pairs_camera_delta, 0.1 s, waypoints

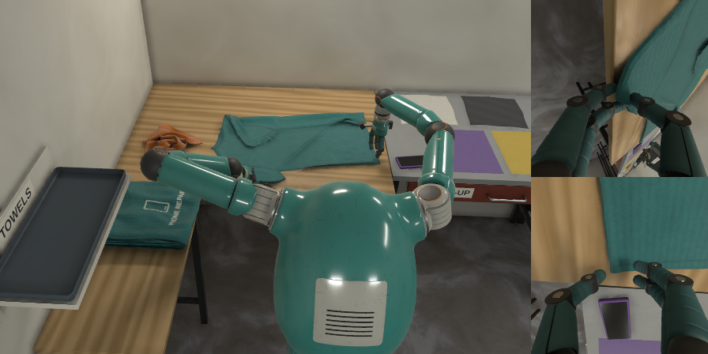R 435 -106 2057, -1 78 63, -7 -63 77, 38, tips 0 -28 146, 12 27 147, -12 27 147. L -43 35 1938, 30 27 92, 4 -96 27, 9, tips 0 22 144, 12 -11 151, -12 3 144. Base. Camera 2074, 0 -78 -63

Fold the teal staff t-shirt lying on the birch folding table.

R: position x=+0 y=+0 z=+1 rotation rx=-0.1 ry=+0.0 rz=+0.0 grip=-1 thumb thumb_x=+0 thumb_y=+0 thumb_z=+0 index index_x=+0 index_y=+0 index_z=+0 middle middle_x=+0 middle_y=+0 middle_z=+0 | L: position x=+1 y=-7 z=+5 rotation rx=+1.3 ry=+0.5 rz=+0.7 grip=-9 thumb thumb_x=+0 thumb_y=+0 thumb_z=+0 index index_x=+0 index_y=+14 index_z=-6 middle middle_x=+0 middle_y=+0 middle_z=+0 | base forward=+1 left=+0 turn_left=+0.0
